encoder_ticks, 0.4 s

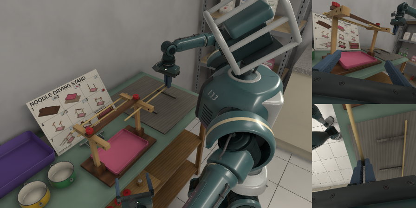R joints 73 92 -73 129 90 -90 -26, 313 -375 242, 0 0 -100, 89 -45 0, 6. L joints 61 55 -124 93 49 61 3, 387 146 123, 38 -92 12, -92 -39 -3, 110. Torso joints 454. Base. Camera 194 700 932, 13 -79 -60, -99 -16 -1
2880,3090,1216,3512,3074,1027,1751,6,2738,2676,634,3105,2607,2745,2079,110,454,0,0,2048

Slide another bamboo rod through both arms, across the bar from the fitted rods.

2926,2897,1189,3488,3057,985,1914,0,2738,2676,634,3104,2607,2744,2079,110,455,0,0,2048
